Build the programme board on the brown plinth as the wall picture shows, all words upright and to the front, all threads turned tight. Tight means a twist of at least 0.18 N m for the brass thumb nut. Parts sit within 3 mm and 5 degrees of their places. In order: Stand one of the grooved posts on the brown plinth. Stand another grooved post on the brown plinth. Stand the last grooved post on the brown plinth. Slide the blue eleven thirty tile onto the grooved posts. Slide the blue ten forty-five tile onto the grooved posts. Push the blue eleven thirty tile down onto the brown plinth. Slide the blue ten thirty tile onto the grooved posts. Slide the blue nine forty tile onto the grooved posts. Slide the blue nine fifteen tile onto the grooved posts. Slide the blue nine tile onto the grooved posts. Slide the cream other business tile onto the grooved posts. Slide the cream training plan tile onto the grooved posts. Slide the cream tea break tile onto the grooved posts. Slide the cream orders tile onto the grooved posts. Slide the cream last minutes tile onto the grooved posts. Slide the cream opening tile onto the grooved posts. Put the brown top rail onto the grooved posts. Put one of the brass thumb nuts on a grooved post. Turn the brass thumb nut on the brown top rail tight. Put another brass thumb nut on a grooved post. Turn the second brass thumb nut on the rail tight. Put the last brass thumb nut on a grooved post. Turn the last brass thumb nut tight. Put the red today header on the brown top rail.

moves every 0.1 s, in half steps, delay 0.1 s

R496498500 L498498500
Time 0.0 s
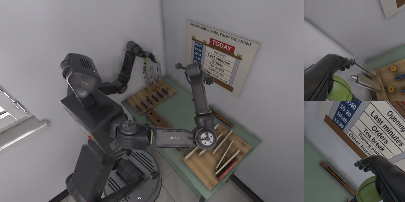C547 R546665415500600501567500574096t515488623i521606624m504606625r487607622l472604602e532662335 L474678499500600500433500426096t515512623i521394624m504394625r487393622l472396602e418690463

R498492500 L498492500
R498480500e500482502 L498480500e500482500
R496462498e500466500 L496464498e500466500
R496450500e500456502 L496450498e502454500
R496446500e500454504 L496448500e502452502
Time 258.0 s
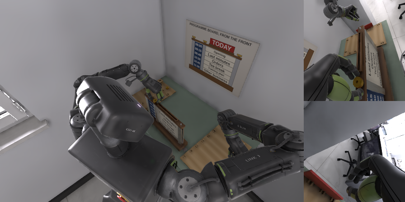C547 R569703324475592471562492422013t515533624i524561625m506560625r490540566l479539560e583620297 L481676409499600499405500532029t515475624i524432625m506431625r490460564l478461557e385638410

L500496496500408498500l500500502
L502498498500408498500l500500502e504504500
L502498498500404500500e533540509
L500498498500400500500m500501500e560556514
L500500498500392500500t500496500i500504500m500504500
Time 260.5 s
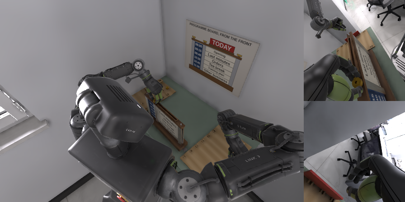C547 R570703324475592471562492422013t515533624i524561625m506560625r490540566l479539560e583620297 L482677409500600499433501574020t516470624i524435625m506436625r490459557l478459551e397640414

L496492498500436502500t500503500i500497500m500497500
L496488498500412500500
L498490496500406498500i500499500
L498494496500406500500e454480484
L500496496500408500500
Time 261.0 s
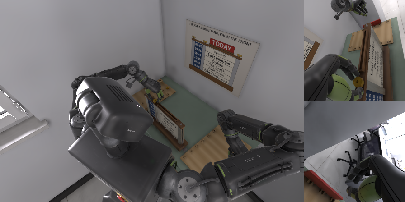C547 R569703324475592471562492422013t515533624i524561625m506560625r490540566l479539560e583620297 L481676409500600499402500518025t516473624i524432625m506433625r490460557l478460551e383637410

L502496498500410500500e494502499
L500500498500406500500t499501500m500499500r500500503l501501503e521538506
L500498498500400500500t499502500r500501504e552554513
L500498496500394500500t499497500i500504500m500504500r500500509l501501507
L502500498500388500500l500500506
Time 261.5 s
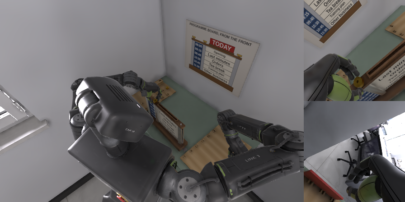C547 R570703324475592471562492422013t515533624i524561625m506560625r490540566l479539560e583620297 L481675408500600498424499436027t516474624i524432625m506432625r491460560l479461554e392644412

L502506498500386500500t499500500i499500500m501500500e613500525
L502508496500394502500t500495499i499501499m500501499r499500500l500499501e611466521
L500506498502436504500t501494498i499502499r499500498l500500498e566444516
L496500500502508502500t501491498i500504499m500504499r500500497
L494500501500570502500i500504500m500505499r500500497l500500497
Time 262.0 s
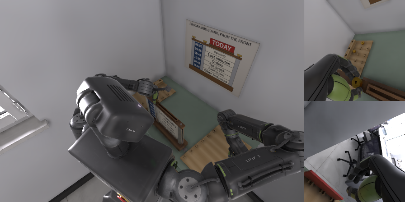C547 R570703324475592471562492422013t515533624i524561625m506560625r490540566l479539560e583620297 L482677408501600499486499401020t515470624i523435625m506435625r490460564l478461558e409637416

L492500501498602502500t501491498i500505499e394490482
L494500501500610500500t500490497i499506498m500505498r500499498l501499498e389488475
L496500500500604498500t499488497i499507498m500506498r500499498
L498500500500598500500t499487497
L500500502500594500500t499487496m500506498r500499498l500500499
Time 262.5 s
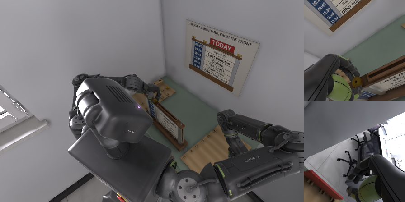C547 R569703324475592471562492422013t515533624i524561625m506560625r490540566l479539560e583620296 L481677408500600498416499445018t517469624i524435625m506436625r490459561l479460555e385635410

L500500502500590498500t499486495i499508498m500507497
L498500502498588498500t499485495r500499498l500500499
L498500500498590498500t499484495i498509498m500508497l500499499
L500498500500590500500t498483494i498510497r500499498l500499498
L500498500500590500500t498482494m500509497
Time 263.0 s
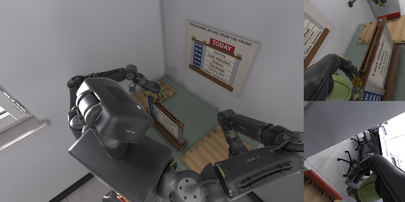C547 R570703324475592471562492422013t515533624i524561625m506560625r490540566l479539560e583620296 L481677409500600499403500526018t517468624i524435625m506436624r490458559l478459554e386637411

L500498500500588500500
L500498500500570498500t499491498i499505499m500504499
L500498500500542498500t500501500i500499500m500499500r500500501l500500501
L498496498500494500500t499502500i500498500m500497500
L496492498500444502500t498503500i500497500m500496500
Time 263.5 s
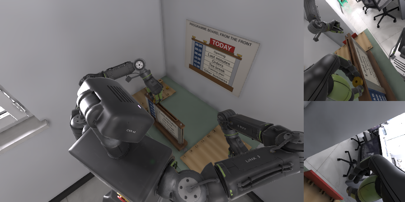C547 R570703324475592471562492422013t515533624i524561625m506560625r490540566l479539560e583620296 L482677409500600499430501571021t518470624i524433625m506435625r490458559l478459553e395639414

L496488498500414500500i500498500
L496490496502406500500
L498492496500406500500t500501500
L500496496500408498500t499502500r500501502l500500501
L502498496500410498500r500502503l501501502
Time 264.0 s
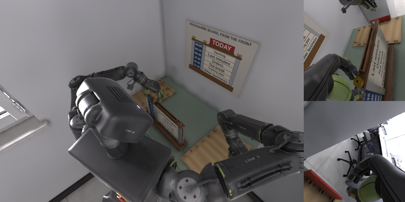C547 R569703324475592471562492422013t515533624i524561625m506560625r490540566l479539560e583620296 L481675409500600499400500496026t517472624i524431625m506432625r490458559l478459554e382636409

L502498496500408500500t499502500m500499500r500501504l501501503e517530504
L500498498500402500500t499502500r500501504l501501503e549556511
L500500500498394500500t499497500i500505500m500504500r500501504l500501504
L500502498498388500500
L502502496500386500500i500505500e613508525
